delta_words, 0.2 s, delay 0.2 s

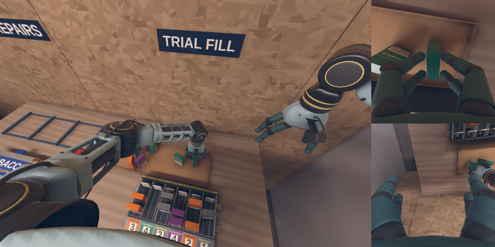R 287 342 237, 0 100 0, -95 0 30, 112, tips 19 -66 131, 19 66 131, -19 66 131, -19 -66 131. L 52 693 371, 0 100 0, 100 0 -9, 24, tips 19 20 130, 19 -21 131, -19 -20 131, -19 21 131. Base. Head 17 49. Camera 785, 0 75 66, 100 0 0

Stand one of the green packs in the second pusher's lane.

R right 0 L up 6 tipaway 0 close 21t500495499i500507499m500507499r500493499 B500500500
